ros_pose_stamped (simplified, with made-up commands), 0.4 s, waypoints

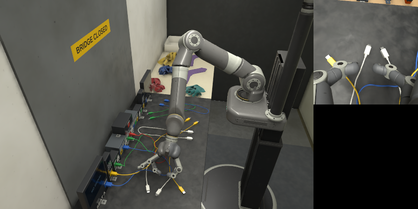R 430 468 72, 8 58 -81, 100 -3 8, 26, tips 0 -26 157, 30 125 157, 0 24 160, -30 122 159. Camera 225 1206 1047, 24 -78 -58, -96 -27 -3
pose: {position: {x: 0.4305, y: 0.4683, z: 0.0719}, orientation: {x: -0.675, y: -0.669, z: -0.247, w: 0.186}}
gripper: {position: 0.0258}
thumb: {thumb_x: 0.0000, thumb_y: -0.0256, thumb_z: 0.1574}
index: {index_x: 0.0303, index_y: 0.1249, index_z: 0.1569}
middle: {middle_x: 0.0000, middle_y: 0.0235, middle_z: 0.1601}
ring: {ring_x: -0.0303, ring_y: 0.1225, ring_z: 0.1590}

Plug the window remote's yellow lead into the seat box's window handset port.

pose: {position: {x: 0.3776, y: 0.4616, z: 0.0550}, orientation: {x: -0.465, y: -0.808, z: -0.218, w: 0.289}}
thumb: {thumb_x: 0.0000, thumb_y: -0.0262, thumb_z: 0.1576}
index: {index_x: 0.0303, index_y: 0.1254, index_z: 0.1564}
middle: {middle_x: 0.0000, middle_y: 0.0236, middle_z: 0.1600}
ring: {ring_x: -0.0303, ring_y: 0.1256, ring_z: 0.1559}
